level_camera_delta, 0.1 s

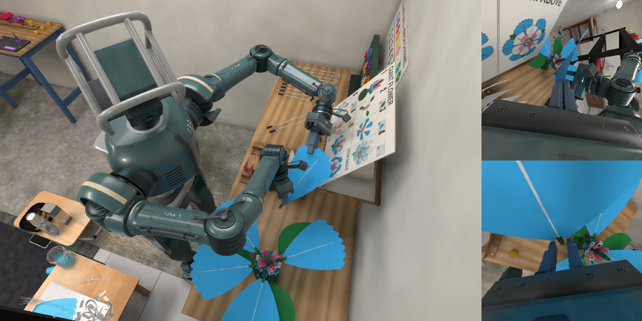R 120 844 448, 19 96 -21, 36 -26 -90, 20. L 220 732 571, -31 49 -82, -62 -75 -21, 2. Base. Camera 1877, -3 81 59, 100 3 0

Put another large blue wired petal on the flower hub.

R500505499500500500500 L500500500500500500498 B500500500
